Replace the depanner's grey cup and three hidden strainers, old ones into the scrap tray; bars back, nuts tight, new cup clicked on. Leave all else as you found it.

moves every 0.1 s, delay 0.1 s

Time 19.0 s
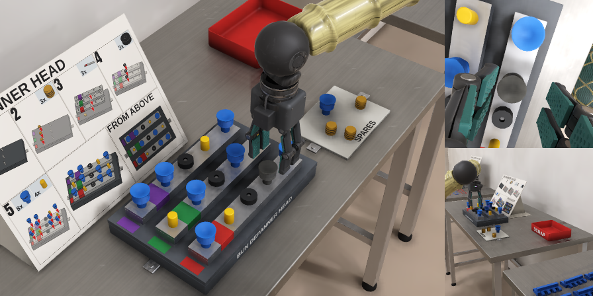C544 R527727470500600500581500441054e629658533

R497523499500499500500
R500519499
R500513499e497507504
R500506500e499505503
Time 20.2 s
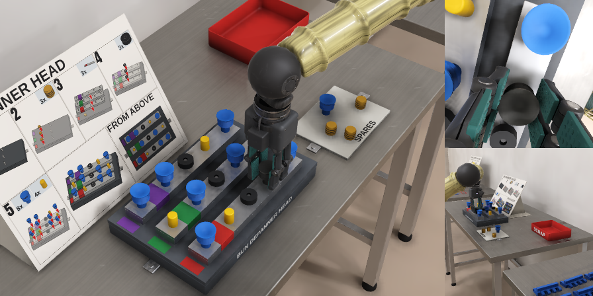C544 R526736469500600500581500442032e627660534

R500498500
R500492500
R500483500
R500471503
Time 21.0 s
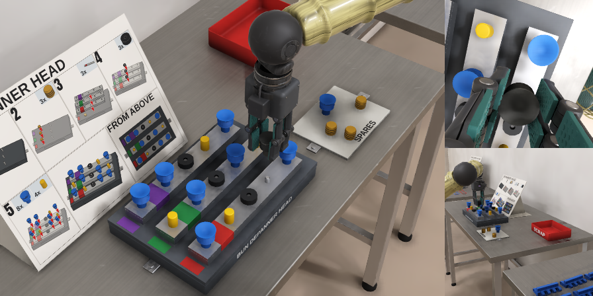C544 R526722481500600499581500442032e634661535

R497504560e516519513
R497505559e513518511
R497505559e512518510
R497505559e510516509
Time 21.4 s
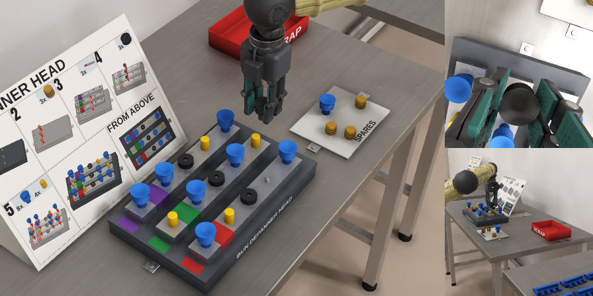C544 R524724507500600499581500442032e640669541

R497506559e507515508
R496505559e505513506
R496505559e503511505
R497505559e500509504
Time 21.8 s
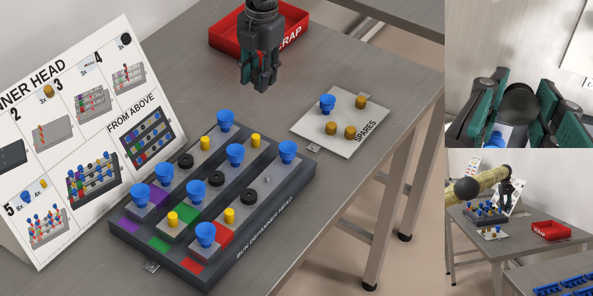C544 R522726536500600499581499442032e643675544

R496505559501500500500e498507503
R496505559e495508503
R496505559e492506502
R497506559e490507502
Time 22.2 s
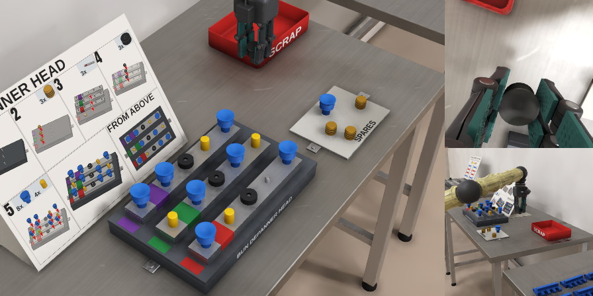C544 R521728558500600499581499442032e640678545

R497505559e486506501
R497505559e483505500
R496508556e480505500
R497522545e484510502
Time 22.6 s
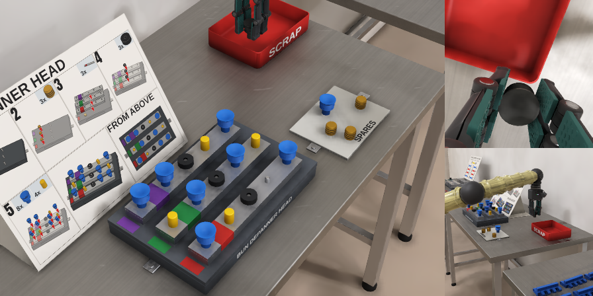C544 R519731586500600499581499442032e633681545

R498536531e489514504
R499540517e496515505
R499535505e500514505
R500525499e502509503
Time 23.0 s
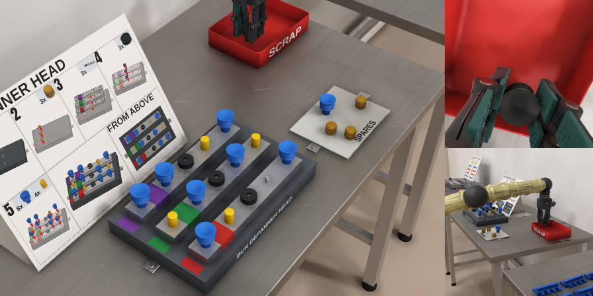C544 R519748592500600500581500442032e630687547

R500516498
R500507498
hold
hold
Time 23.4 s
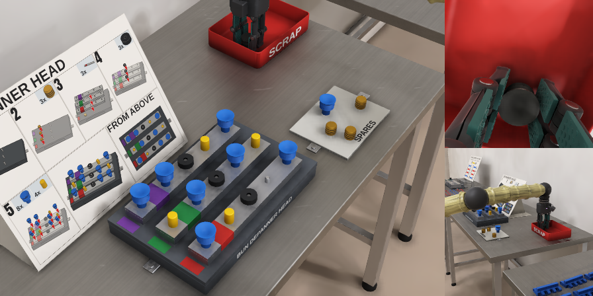C544 R519750592500600500581500442032e631688547

R500502499499500500514
hold
hold
hold
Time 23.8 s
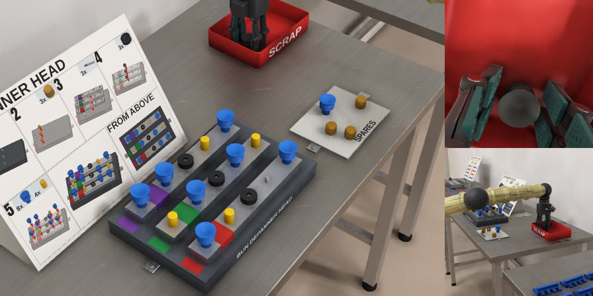C544 R519751592500600499581500442046e631688547

R500491499
R500477500
R500466491501505500493
R499462474501515499500e505485496
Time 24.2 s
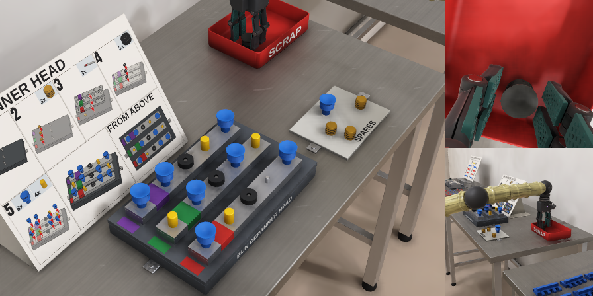C544 R519743591500600500579500439046e631685546

R499469458500524499500
R499482446500532500500
R499491440500536500500
R499494438499537500500e510487496
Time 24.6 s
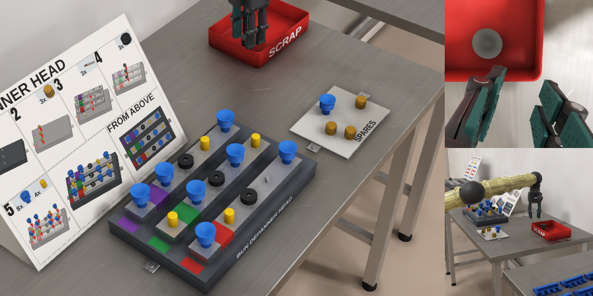C544 R518733567500600501540501408039e637678544

R499495437499537499500e507488496
R499495437499537499500e504486494
R498494437499537500500e501483492
R498494435499538500500e499480490
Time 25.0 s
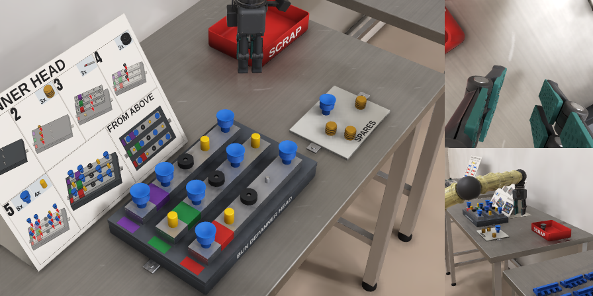C544 R518731540500600501485501401039e639672542

R499494434499539500500e496478489
R499494434499539500500e493475486
R499494434499539500500e491473484
R499494434499540500500e488470481
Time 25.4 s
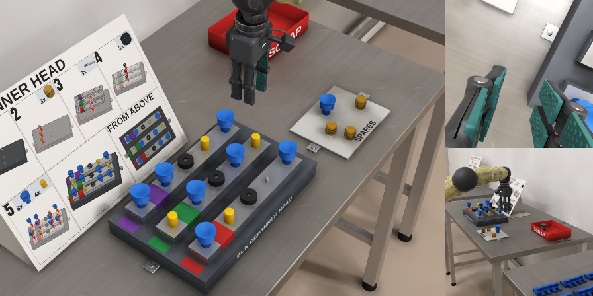C544 R518729515500600501439500421039e637661536

R499494434499540500500e486468477
R499494434499539500500e484466473
R499494434499539500500e483464470
R499494434499539500500e482462466
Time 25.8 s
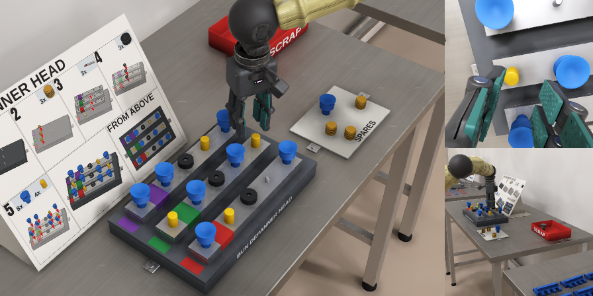C544 R518727484500600501403500476039e630646524

R499495435499538500500e482463462
R499496440499535500500e483466461
R499498449499530500500e485471465
R500505465499521500500e488481475
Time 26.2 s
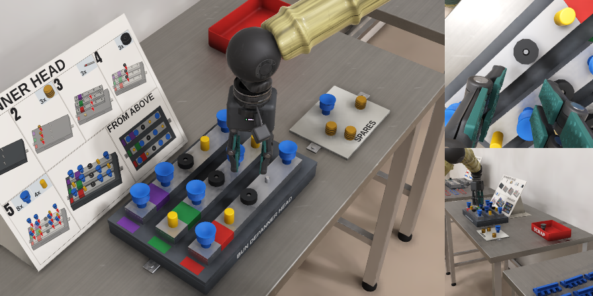C544 R518725462500600501402500520039e623631508

R499510480499512500500e491491486
R499508492
hold
hold
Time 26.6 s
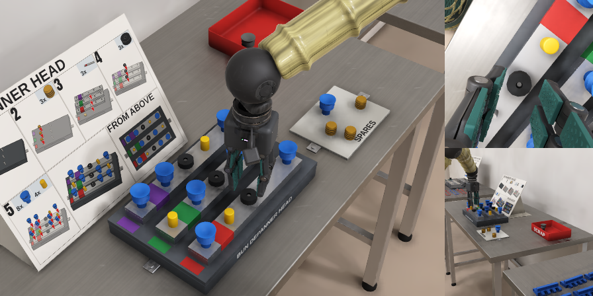C544 R518728457500600500405500530039e621628504

hold
R500500499
R500500499500501500500
R500499499
R499499499500500500500
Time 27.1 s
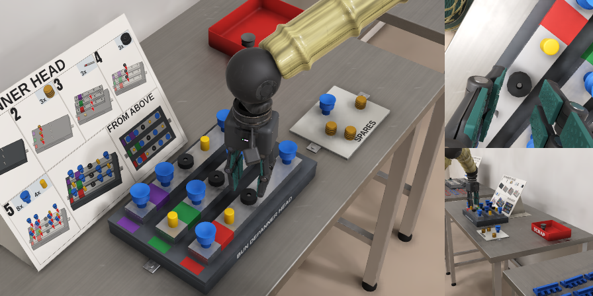C544 R518728457500600500405500531039e621628504

hold
R500500499
hold
hold
R500506500
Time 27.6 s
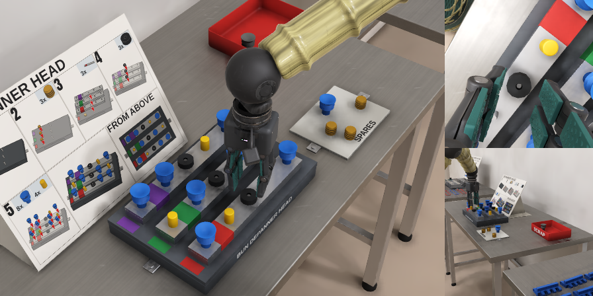C544 R518728457500600500405500531039e620628504

R500514501
R500519501e494505504
R500519500e493506504
R500516500e494504502
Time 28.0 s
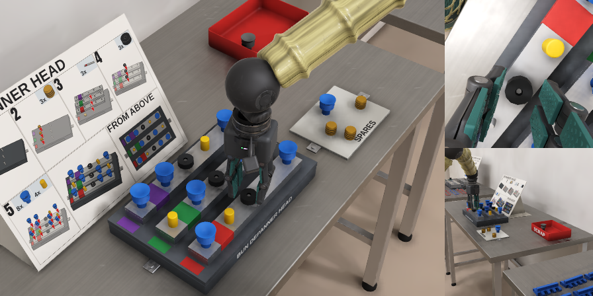C544 R518735457500600500405500531039e618630505

R501512499e496502501
R501507499
R500503500
hold
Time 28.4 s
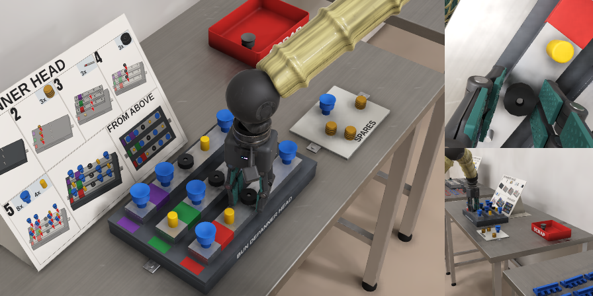C544 R518739457500600500405500531039e616630505

hold
R500500499500500500478
hold
hold
hold
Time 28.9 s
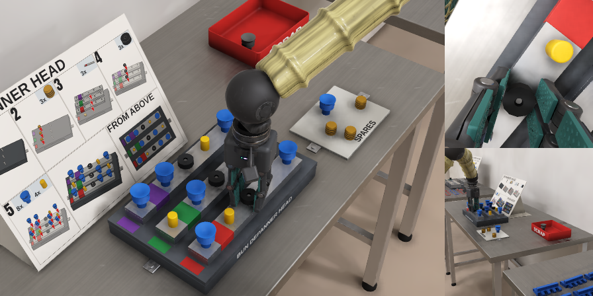C544 R517739457500600500405500531029e616630505

R501500500500499500500
R501500500500483500500
R501500500500460500500e499521523
R501500500500447500500e498529531
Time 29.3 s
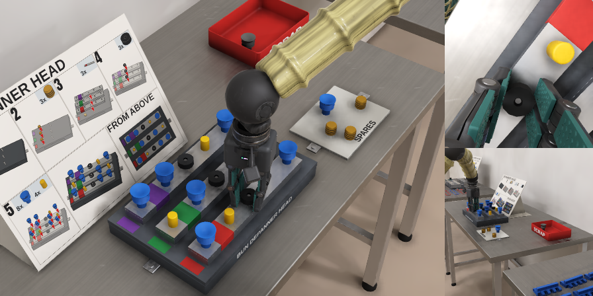C544 R518739457500600500400500503029e616634509

R501500500500443500500
R500500500500442500500e496529526
R500500500500443500500
R500500500500444499500e496527521
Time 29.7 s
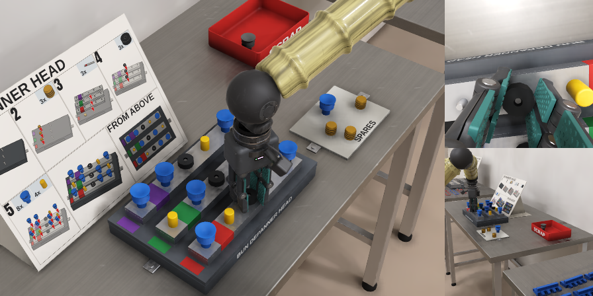C544 R518739457500600500424500435029e615646520

R500500500500444499500
R500500500500445499500e495524517
R499500500500446500500
R499500500500446500500e495522514
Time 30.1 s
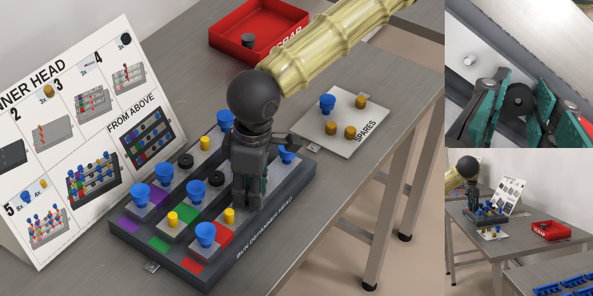C544 R518739457500600500497500400029e613656527

R499500500500445500500
R499500500500445500500e496520511
R499500500500446500500
R499500500500446500500e496519509
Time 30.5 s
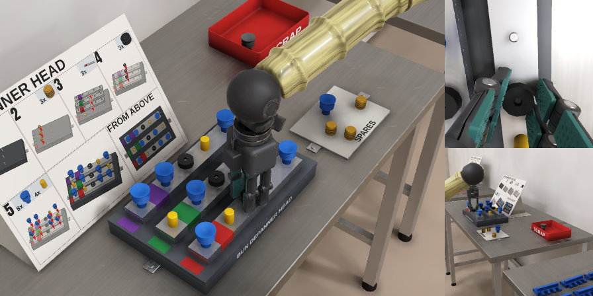C544 R518739457500600500571500429029e612664532

R500500499500446500500
R500500499500446500500e495517507
R500500499500447500500
R500500499500448499500e495516506
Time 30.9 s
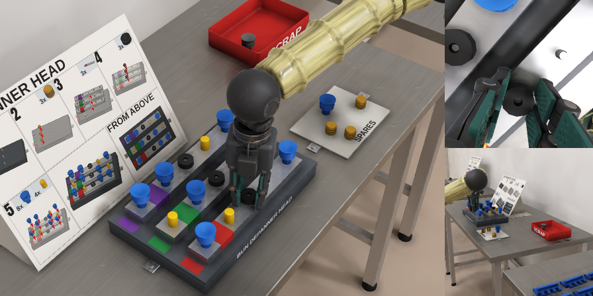C544 R518739458500600500600500503029e610671535

R500500499500448499500
R500500499500449499500e496515506
R501500499500449499500
R501500499500448499500e496514505
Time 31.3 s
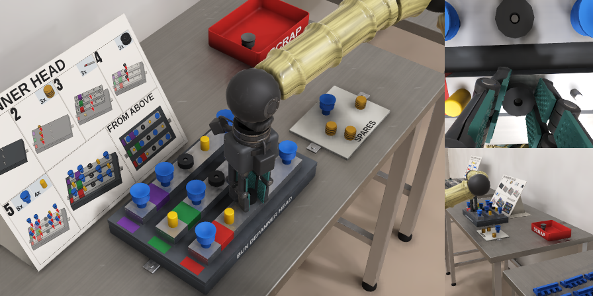C544 R517738457500600500570500572029e608677537

R501500499500448499500
R501500499500448499500e496513504
R501500500500458499500
R502500500500478499500
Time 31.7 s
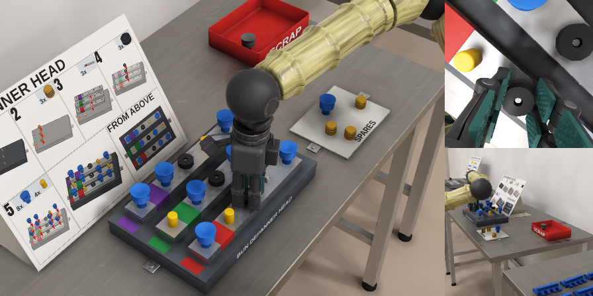C544 R517738457500600499495500600029e607683539

hold
hold
R502500500501500499510
R502500500501500499509
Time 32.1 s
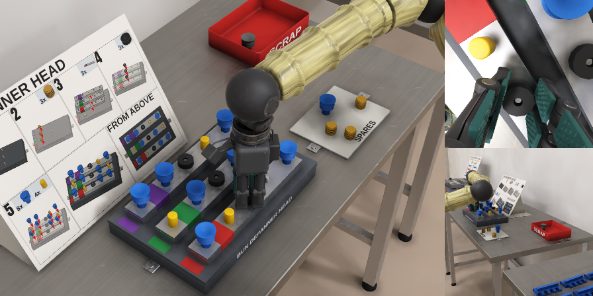C544 R517738457500600500489500599029e607683539

R501500500500501500500
R500500500500501500500
R500500499500503500500
R500500499500520500500e500497499
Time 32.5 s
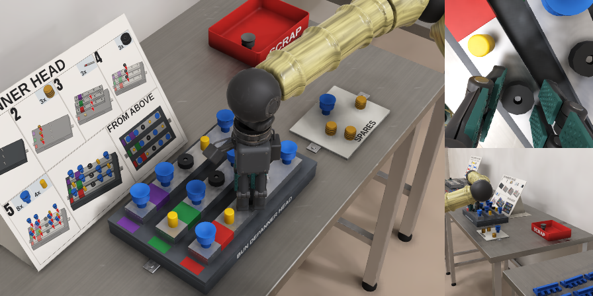C544 R518739458500600500490500599038e607683539

R499499499500539500500
R499499499500549500500e502489496
R500499499500552500500
R500500500500552500500e503488496
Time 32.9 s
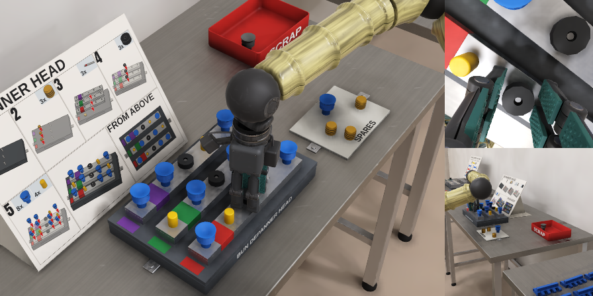C544 R518739457500600500555500584038e608678537

R500499500500552500500
R500500499500552500500e503487495
R500500499500551500500
R500499499500552500500e503486494
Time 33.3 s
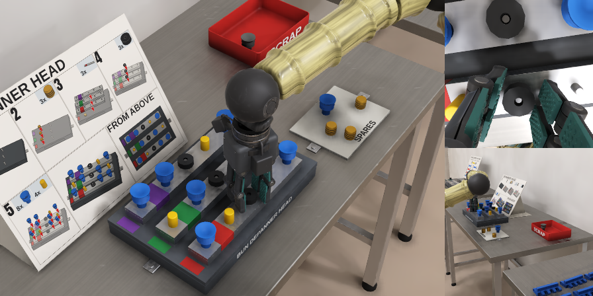C544 R518739457500600500598500521038e609672535

R500499499500553500500
R500499500501554500500e504484493
R500499500501554500500
R500500499500554500500e503484492
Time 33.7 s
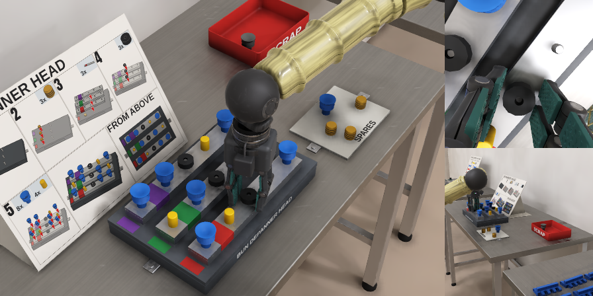C544 R518739457500600500583500444038e611665532

R500499499500554501500
R500500500500554500500e504482491
R500499499500554500500
R500500499500554500500e504481488
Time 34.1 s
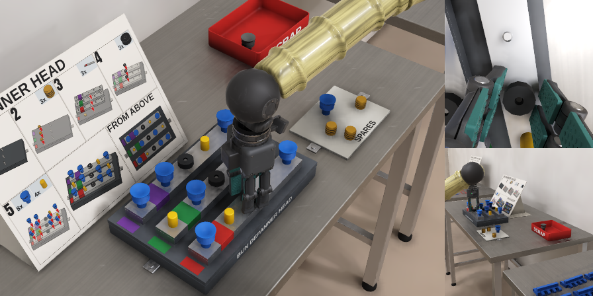C544 R518739457500600500517500401038e613657528

R500499499500554500500
R500499500500554500500e504480486
R500499500501554500500
R500500499500556500500e503477482
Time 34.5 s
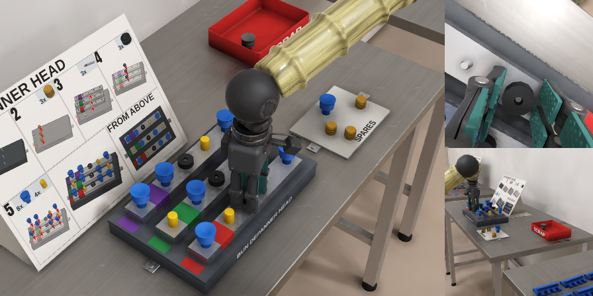C544 R518739457500600500448500415038e614648521

R500499498500556501500e504476481
R500499500500556500500e504474478
R500499499500557500500e503472474
R500499499500557500500
